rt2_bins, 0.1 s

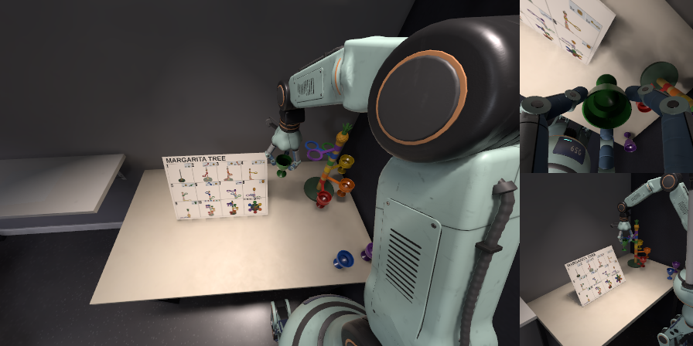R 483 91 310, 0 1 -100, 9 -100 -1, 53, tips 0 -34 147, 30 17 147, -29 18 147. Base. Camera 46 205 802, 62 -4 -79, -6 -100 0

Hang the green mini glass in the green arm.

0 143 115 135 129 129 126 187 128 128 128 128 128 128 128 128 128 128 128 128
